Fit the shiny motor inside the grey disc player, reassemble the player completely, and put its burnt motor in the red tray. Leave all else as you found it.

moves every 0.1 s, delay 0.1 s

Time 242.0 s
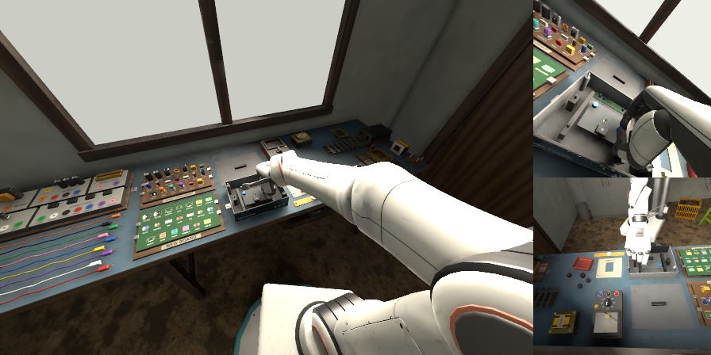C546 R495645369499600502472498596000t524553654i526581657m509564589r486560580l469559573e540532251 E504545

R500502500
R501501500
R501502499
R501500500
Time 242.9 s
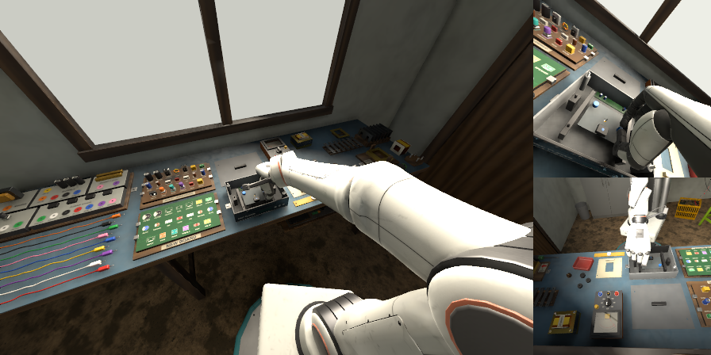C546 R495646369499600502472498596000t524552654i526580657m509564589r486560580l469559573e540532252 E504545

R501500499
R501503499t501512495i502489494m500499501
R500505500t502516492i503485491
R500508500t502517492m500500501
R501510499r499501499
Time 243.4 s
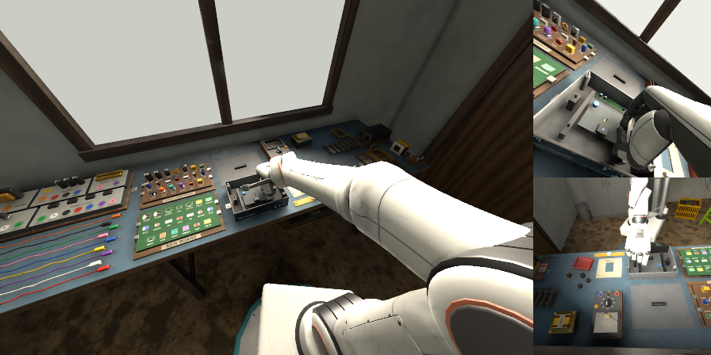C546 R495646369499600503472497596000t524552654i526580657m509563589r486560580l469559573e540532252 E504545

R501512499i503485492m500501500
R500513500m500500499
hold
Rt503515495i503486494
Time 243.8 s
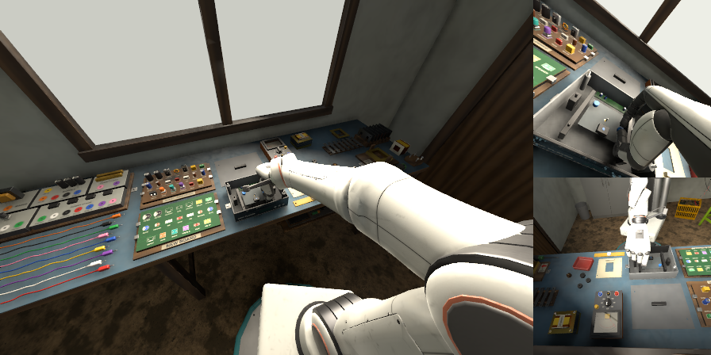C546 R495647370499600503472497596000t524553653i526580655m509564589r485561580l469559573e539532253 E504545

R501512499498501499500t502512496i502489495m500500501
Rt502509498i501492497m500500502r500500501l501499501
R500512499499500499500t501506499i500494498m500499504r500499503l501499502
Rt501504501i500497500m500499505r500498505l501498504
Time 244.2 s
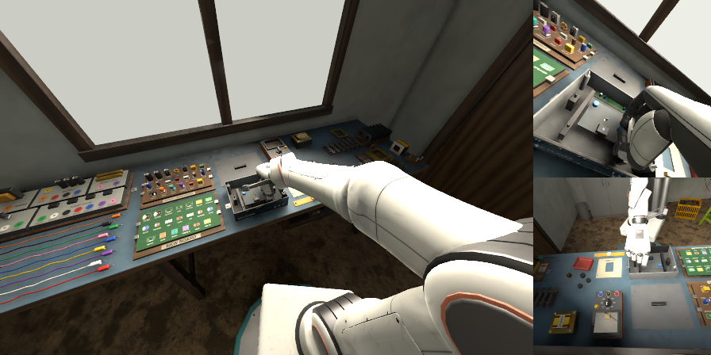C546 R495647370499600503473497596000t524553653i526580655m509564590r485561580l469559573e539532253 E504545

Rm500499506r500498505l501499504
Rt501503501i500498500m500500503r500499503
R501508499t500501500i500499500m500500499r500501499l500501499
R501504499t500499500i500501500m500500497r500501497
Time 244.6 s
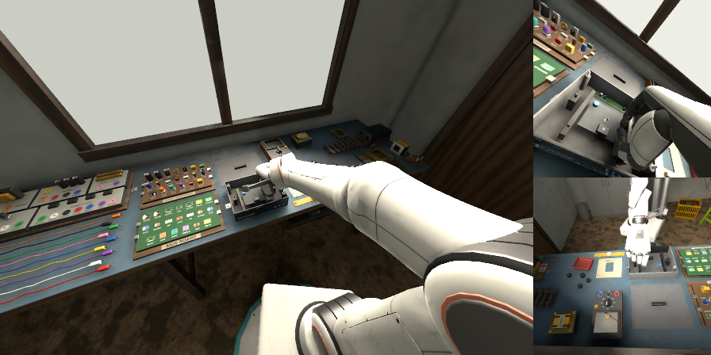C546 R495647370499600503473497596000t523552652i526580655m509562596r486558586l470557577e539532253 E504545

R501500499t500498500i500501500m500500497l500501498
R501496499t500497500i500502500r500500498l500500498
Rt500496500i499503500
R501495499t500491502i499507500m500500502r500500501l501499501
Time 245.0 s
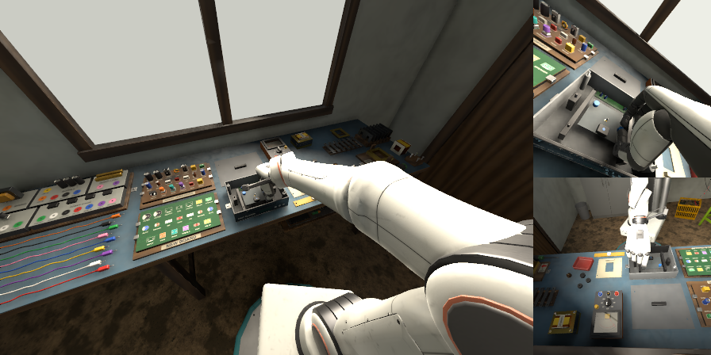C546 R495647369499600502473498596000t523553652i526581655m509563593r486559583l469558575e540532252 E504545

R501488498t500485502i498510501m500500503r500500505l501500502
R501480498t500483502m499500509r500499505l502497505
R505472501500501500500t500490501i499505501m499500509r500500505l501497505
R512474506499503500500t501500500m500500508r500501504l501497504
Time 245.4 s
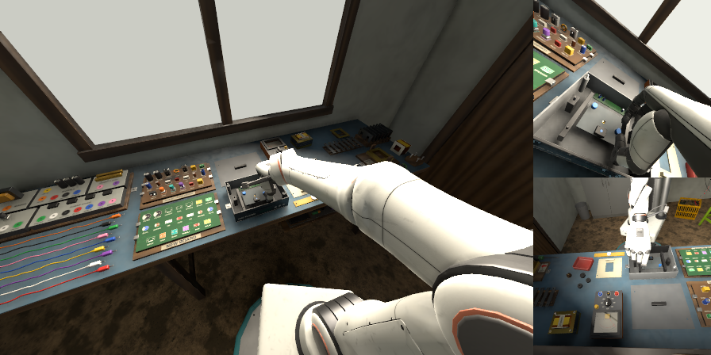C546 R495643369500600502473498596016t524539654i525591656m509562597r486559586l470557577e540533250 E504545

R524481513500508500500t501504500m500500503r500500503l500500503
R535491519500512500500m500500502r500500503l501500502
R539497521499515500500t500502500m500500502l500500502
R539499521499517500500r500499502l500500502
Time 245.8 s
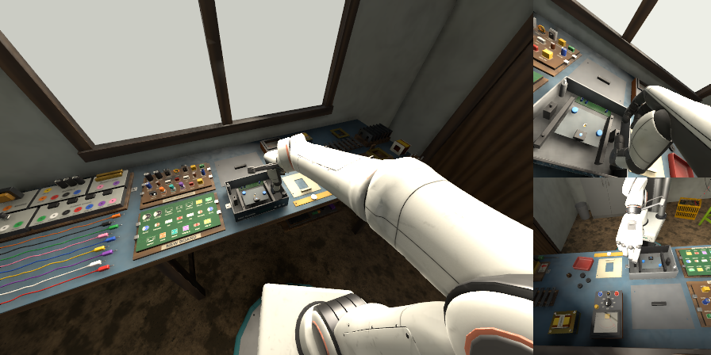C546 R505634374499600502484498599016t525540655i524593656m509562604r486559591l470555582e540533249 E504545

R539500521500518499500l500501502
R538500521500518499500r500499502
R538500521500518499500r500499501
R538500521500518499500
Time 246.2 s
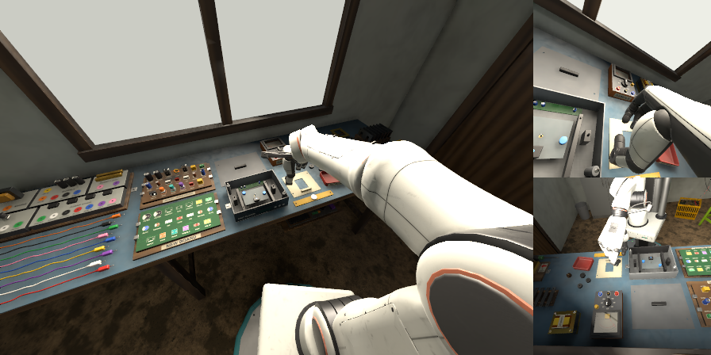C546 R521634383498600500510500600015t524541655i524593656m509562605r486558593l470555584e538532255 E504545

R538500521500518498500
R538500521500518498500
R537500520500518499500
R538501521500518499500
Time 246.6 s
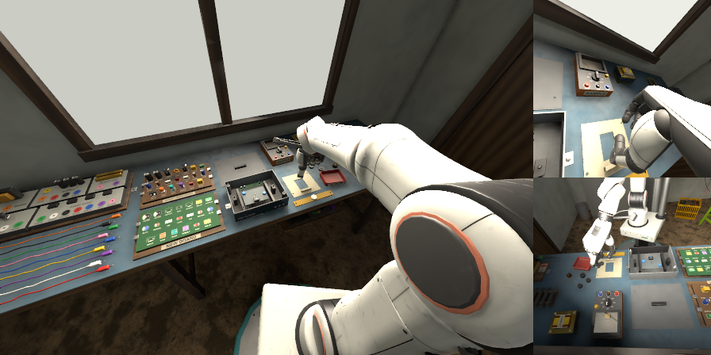C546 R537634393499600500536501593015t524541655i524593656m509562605r486557594l470555585e538533264 E504545

R538501521500518498500
R537502520500518498500
R536505519501517499500
R534508519501515499500
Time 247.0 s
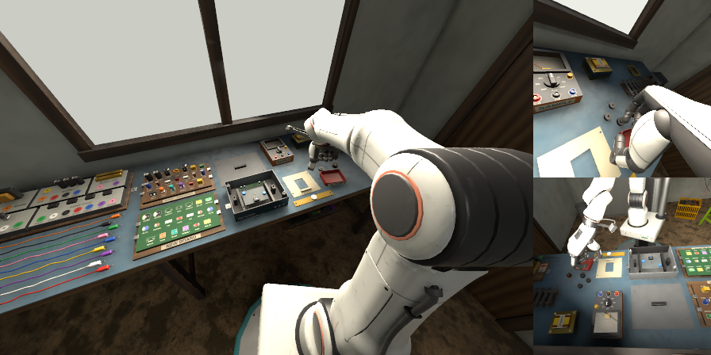C546 R554634402499600499560502580015t524541655i524593656m509562605r486557594l470555585e538534276 E504545

R529512516500512499500
R521514512500508499500
R513515507501505499500
R506513502501503498500
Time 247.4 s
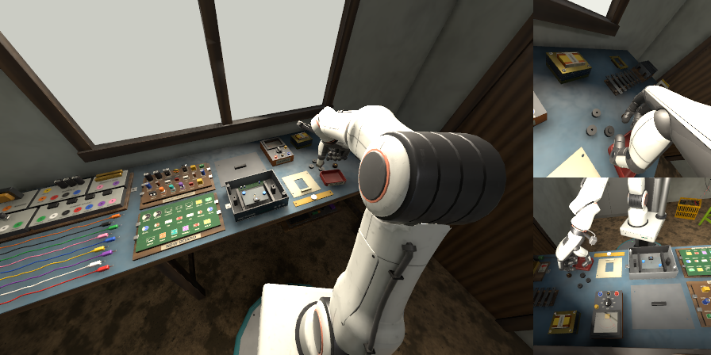C546 R566639409498600499574502568015t524541655i524593656m509562605r486557594l470555585e540538287 E504545

R502507500
hold
R500500499500500500500
hold
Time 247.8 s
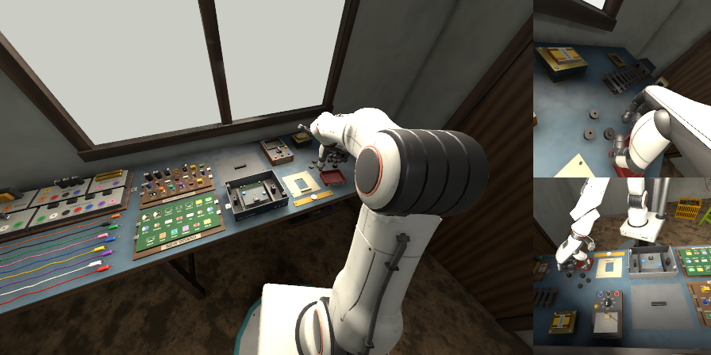C546 R568643410500600499575500566015t524541655i524593656m509562605r486557594l470555585e540539289 E504545

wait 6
R497503502
R494508505
R494511505
R496510503
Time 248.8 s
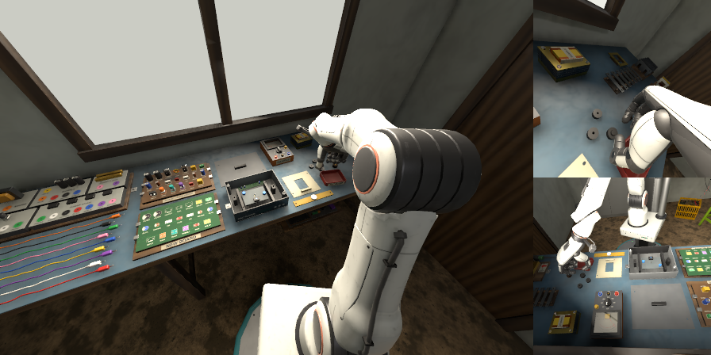C546 R566645411500600499575501566015t524541655i524593656m509562605r486557594l470555585e540539291 E504545

R498509500
R499508499
R500506499
R500504499
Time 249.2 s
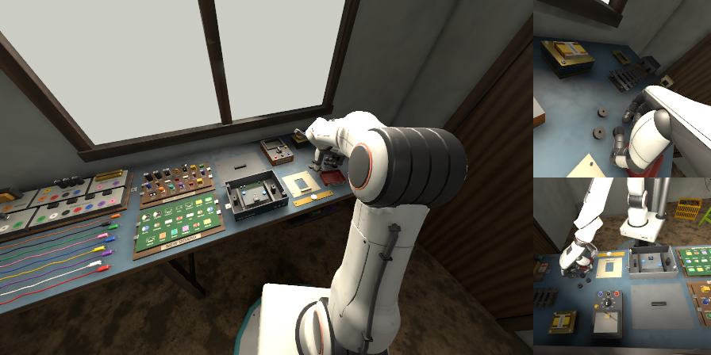C546 R565649412500600499575501566015t524541655i524593656m509562605r486557594l470555585e540540293 E504545

R501502499
hold
hold
R500499499
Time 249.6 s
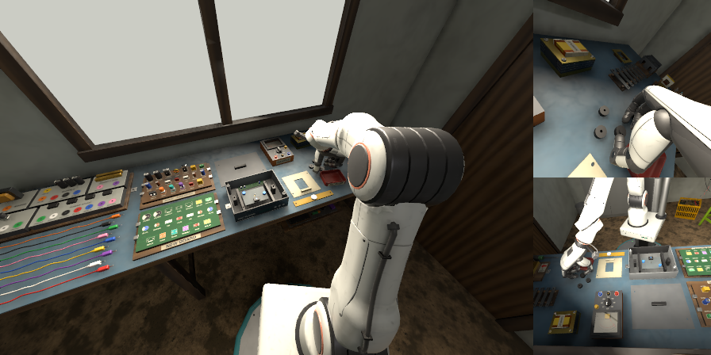C546 R565651412500600499576501566015t524541655i524593656m509562605r486557594l470555585e540541294 E504545

Rt500502500i500497500
Rt500505500i501495500
hold
Ri501495500
Rt500502500i500495500
Rt500497500i499500500
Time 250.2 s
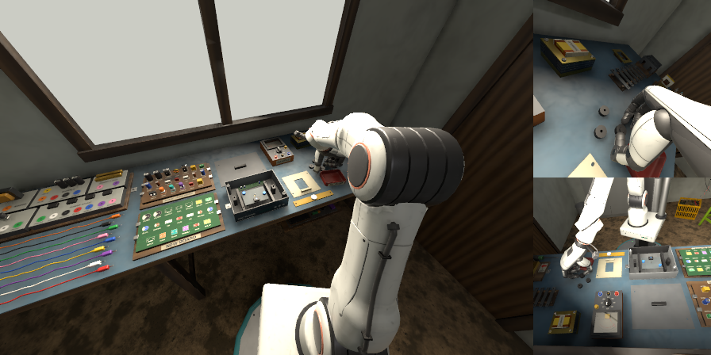C546 R565651412500600499575501566009t525545655i525588656m509562605r486557594l470555585e540541294 E504545

Rt500500499i500498499m500500499r500500499l500500499
Rt500505497i501494497m500500495r500500496l501501496
Rt501508497i502491497r500500496
Rm500500495r500500496l501501496
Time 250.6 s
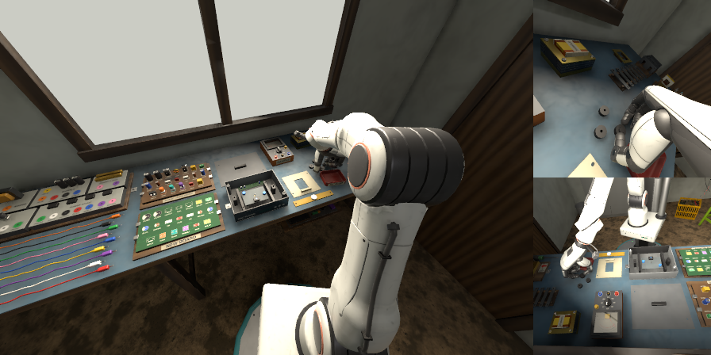C546 R565651412500600499575501566009t524544654i525586656m509562604r486557592l470556583e540541294 E504545

Ri501492497m500500496r500500496l501501496
Rt501508497m500500496r500500496
Rm500500496r500501496l500501497
Rm500500496r499501496l500501497
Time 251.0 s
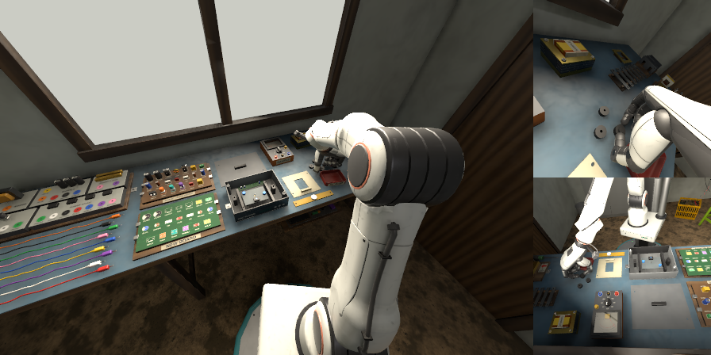C546 R565651412500600499575500566009t524544655i525586657m509562597r486557587l470557578e540541294 E504545

Rm500500496r499501496l500501497
R500498499m500500496r499501496l500501497
R500493499
R500485499m500501497r500502498l500501498
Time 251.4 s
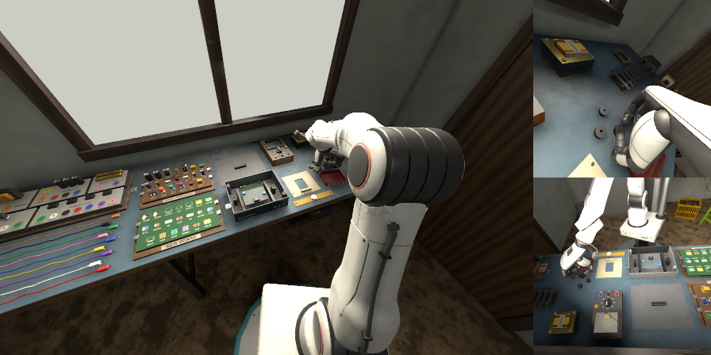C546 R565651412500600499575501566009t524544655i525586657m509562592r486558582l469558574e540541294 E504545

R498477498
R494472496
R484471491m500501499r499502499
R474472485
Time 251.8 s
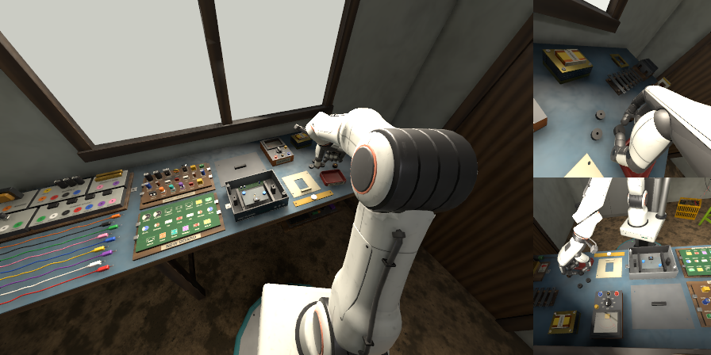C546 R564642411500600500576500566009t524544655i525586657m509563589r486560580l469559572e539539290 E504545

R466480480
R460487477
R456495475
R455498474
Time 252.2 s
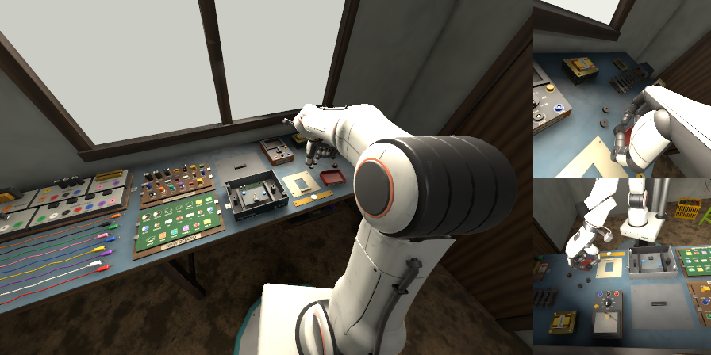C546 R550633403500600500576500565010t524544655i525586657m509564589r485561579l469560572e536536280 E504545

R456500474
R456500475
R456501475
R456501474
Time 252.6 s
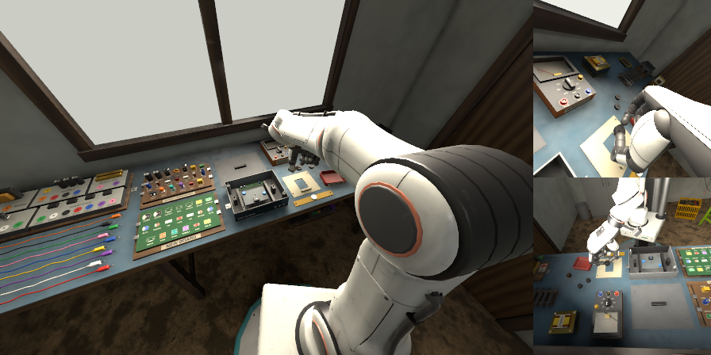C546 R531632393501600501576499565010t524544655i525586657m509564589r485561579l469560572e534534273 E504545

R456500475
R455500474
R456501475
R459501476
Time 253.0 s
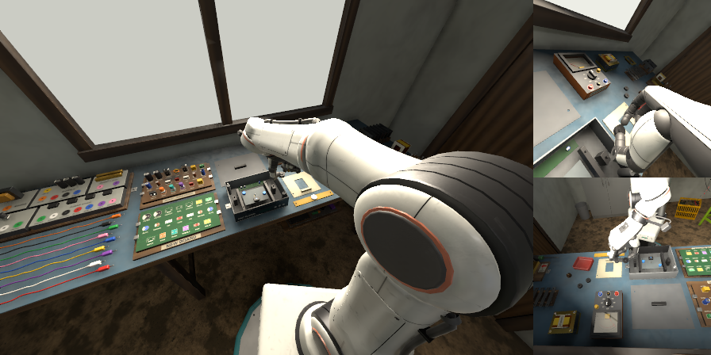C546 R511632382501600501576499565010t524544655i525586657m509564589r485561579l469560572e532533269 E504545

R463503478
R466506480
R471509484
R476511487
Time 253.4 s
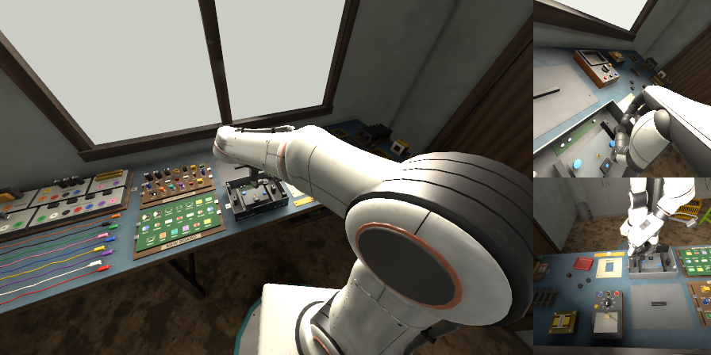C546 R494634372501600501576499565010t524544655i525586657m509564589r485561579l469560572e530533268 E504545

R483513490
R489515493
R495513497
R499510498
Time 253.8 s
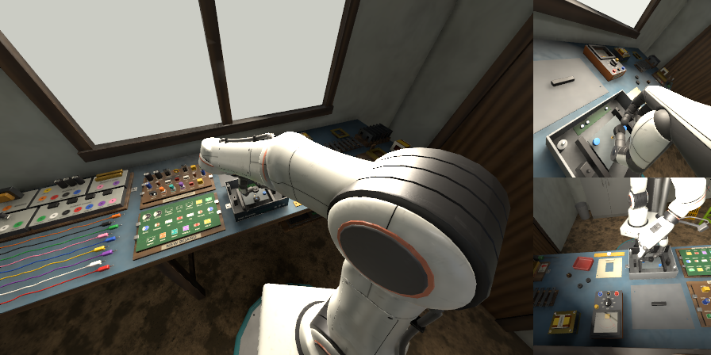C546 R486639368501600500576499565010t524544655i525586657m509564589r485561579l469560572e526534271 E504545

R501505499
hold
hold
hold
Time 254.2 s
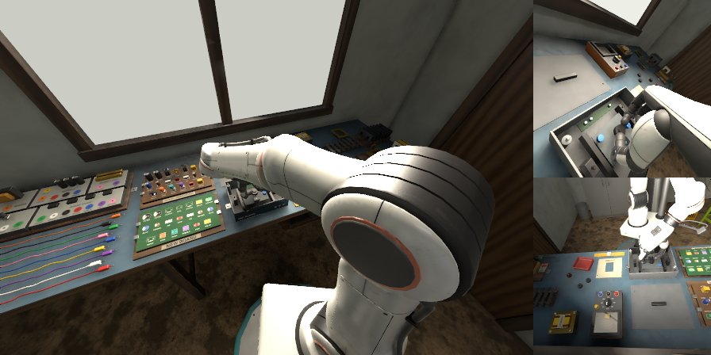C546 R485642368500600500576500566010t524544655i525586657m509564589r485561579l469560572e525534272 E504545

hold
R502500499
hold
R503500498
R503500498499500501500
R502501499
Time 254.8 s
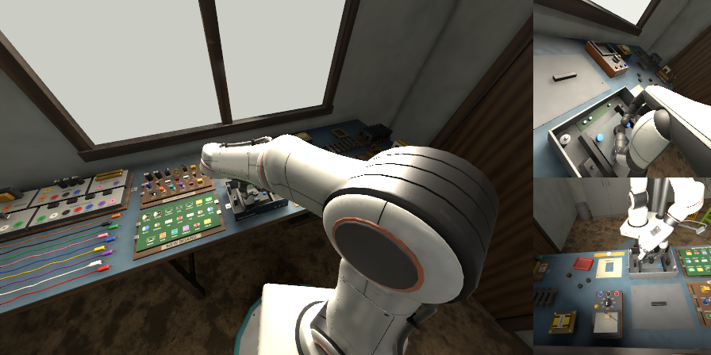C546 R486643367500600500575500566010t524544655i525586657m509564589r485561579l469560572e526534271 E504545

R501502499
R501499499
hold
hold
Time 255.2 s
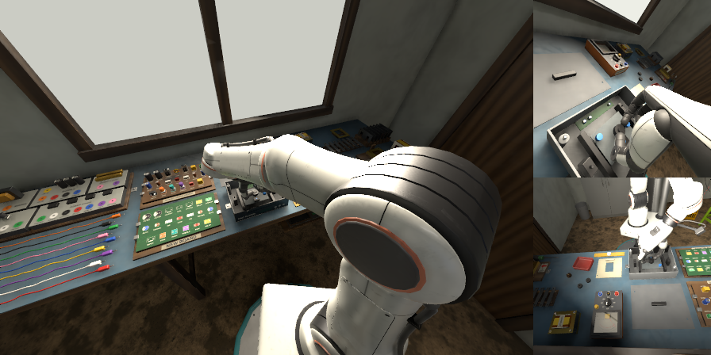C546 R486643367499600499576501566009t524544655i525586657m509564589r485561579l469560572e526534271 E504545

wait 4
R501500501
R501500502
R500500501
R499500499
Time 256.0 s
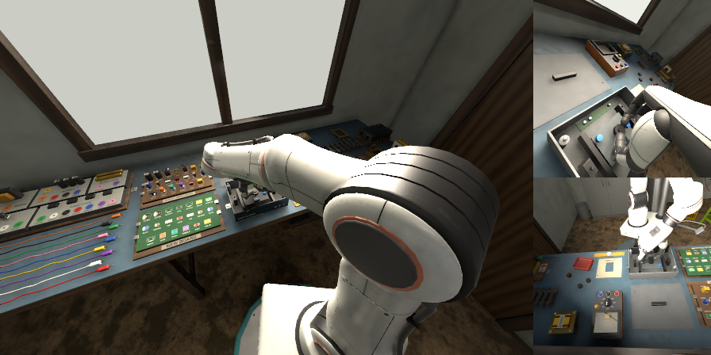C546 R486643368499600499575501566009t524544655i525586657m509564589r485561579l469560572e526534271 E504545

R499500498
R501500497
R502501497
R503501497
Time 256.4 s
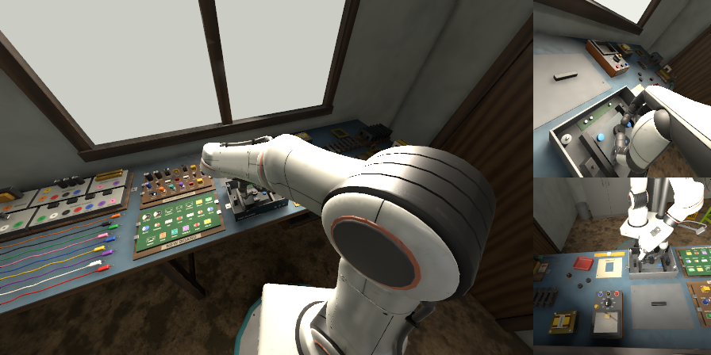C546 R486643367499600499575501566009t525544654i525586657m509564589r485561579l469560572e526534271 E504545

R503500499
R504499500
R503499502
R501499503
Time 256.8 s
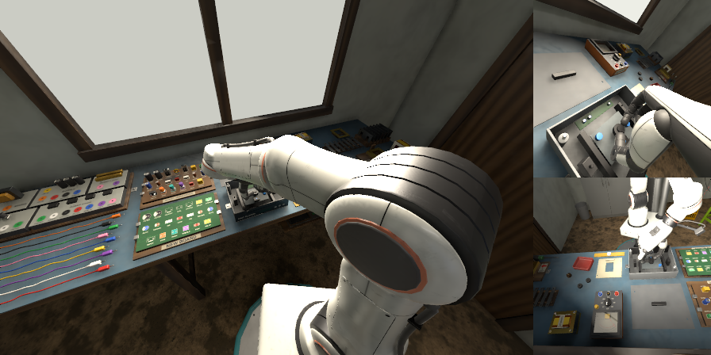C546 R487643367499600499575501566009t525544654i525585657m509564589r485561579l469560572e526534271 E504545

R500500502
R499500502
R499500501
R498500499
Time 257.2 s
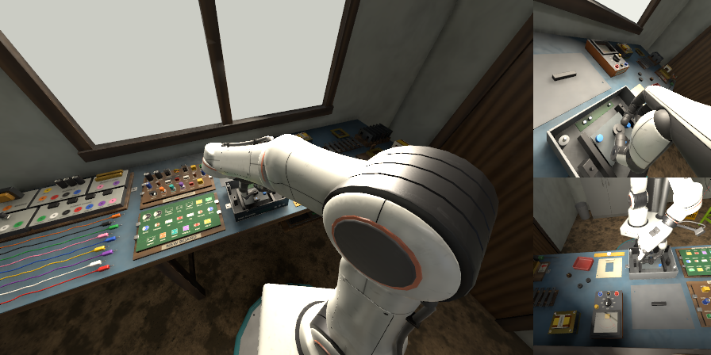C546 R486643368499600499575501566009t524544654i525585657m509564589r485561579l469560572e526534272 E504545

R499500497
R500500497
R502499497
R503499497
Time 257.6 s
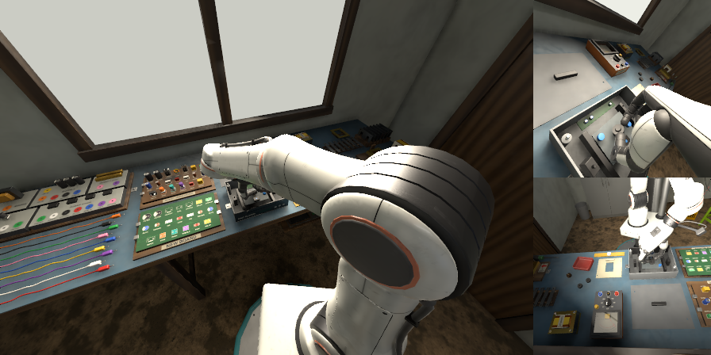C546 R486643367499600499575501566008t525545654i525585657m509564589r485561579l469560572e525534272 E504545

R504500498
R505500501t501508498i502492496
R502500502
R499500501
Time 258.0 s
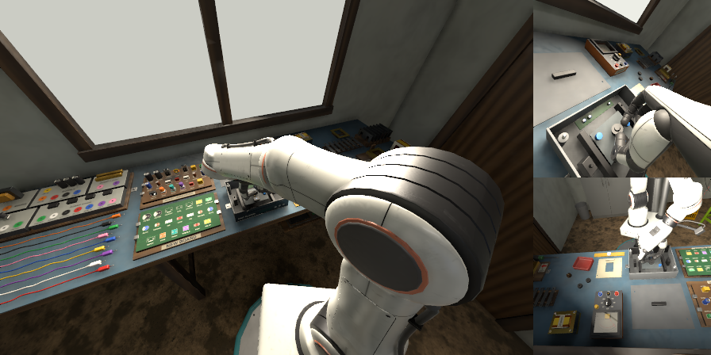C546 R487643367499600499575501566008t525545654i525585656m509564589r485561579l469560572e526534271 E504545

R499500501
hold
hold
hold
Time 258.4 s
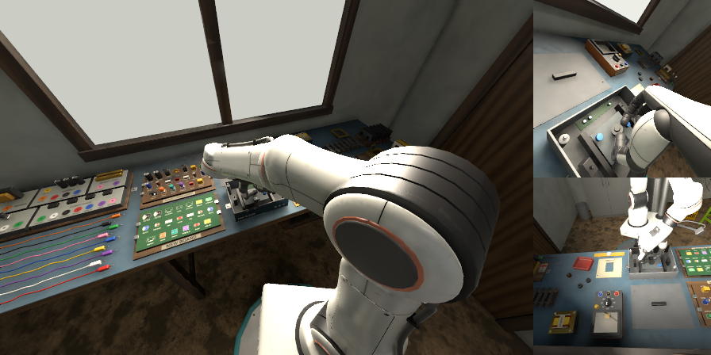C546 R486643367499600499576501566008t524545655i526584656m509564589r485561579l469560572e526534271 E504545

R501501500
R500502501501500499500
R500503501
R501504500
R501504500
R501499500i500494497
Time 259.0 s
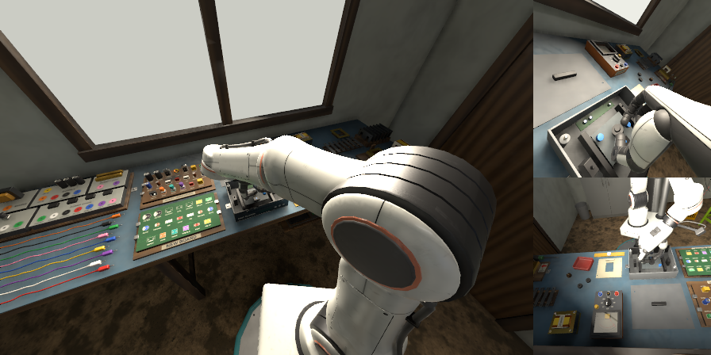C546 R486644367500600500575500566009t524544655i526584656m509564589r485561579l469560572e526534272 E504545

hold
hold
hold
hold
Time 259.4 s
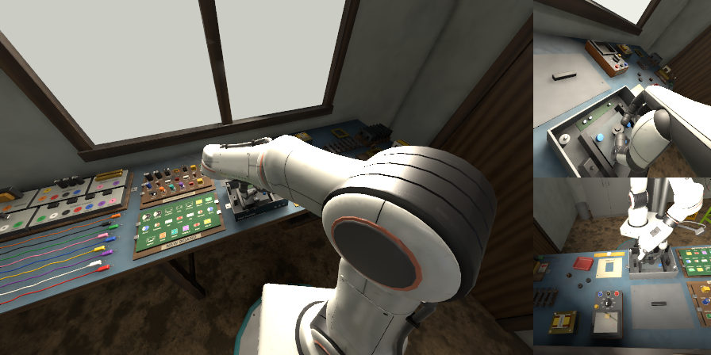C546 R486643367500600500575500566008t524545655i525584656m509564589r485561579l469560572e526534271 E504545

hold
R501498500
R501496499
R501496499
hold
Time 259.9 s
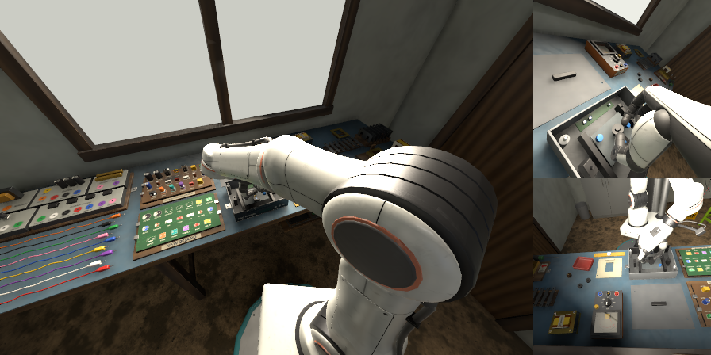C546 R486643367500600500576500565008t524545655i525585656m509564589r485561579l469560572e526534271 E504545

Rt502509496i501493498
hold
hold
Rt500505498i501495498
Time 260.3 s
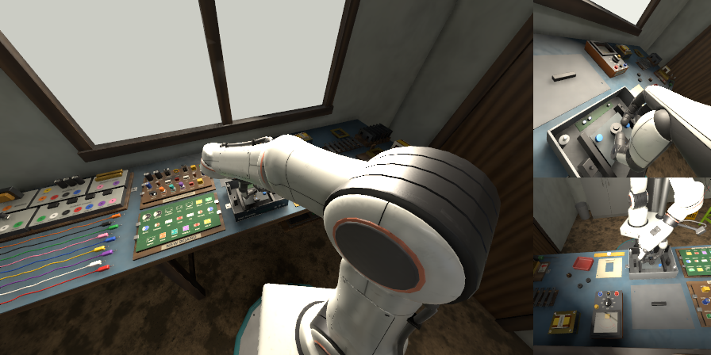C546 R486642367500600500576500566001t526550653i526581655m509564589r485561579l469560572e526534271 E504545

Rt499502500
Ri500498500
Rt499499503i500499503m500498517r501496514l501496513
R500499499t499501503
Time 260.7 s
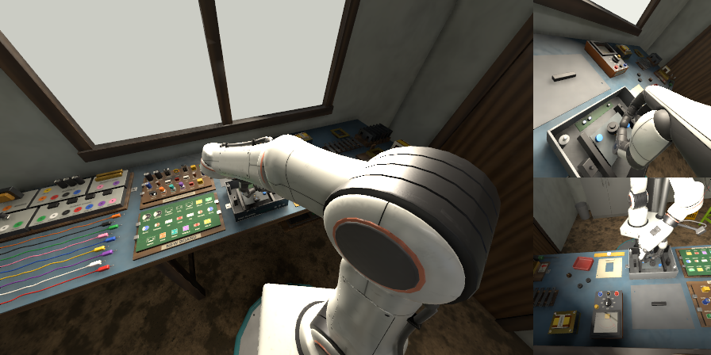C546 R486642367500600500576500566000t525555652i527576654m509564589r485561579l469560572e526534271 E504545

R499500499t499502502i500498502
Rt500504500
Rt500501500i500499500
Rt500503499i500497498m499500499r500500499l501500499
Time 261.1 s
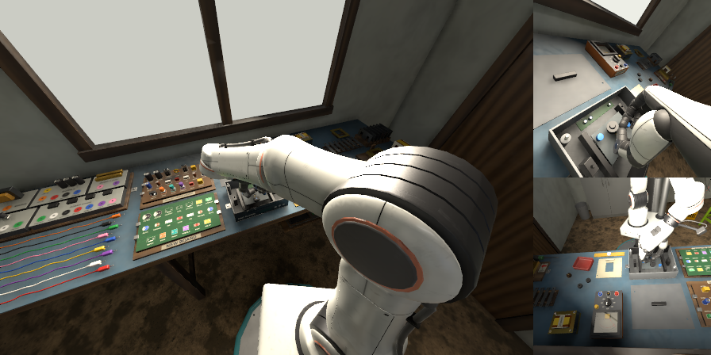C546 R486643367500600500576500566000t524556655i527575657m509562605r486557593l469555585e526534271 E504545

Rt501505497i501494496m500500495r500500496l501500496
R501496499t501507497i502492496
R501493498i501493497m500500495r500500496l501501496
R501492498t501506497i501494497m500500495r500500496l501501496
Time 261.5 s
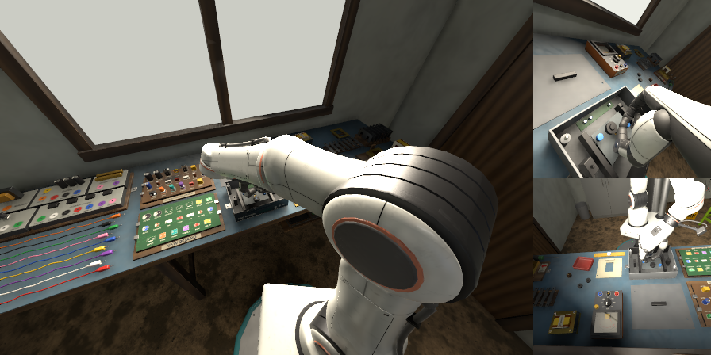C546 R486642367500600500576500566000t525557654i527574656m509562601r486557590l470556582e526534271 E504545

R502492499t501507497r500500496
Rm500500496r500501496l500501497
R501498500t500504498i500496498m500500496r499501496l500501497
Rt500500499i500499499m500500496r499501496l500501497
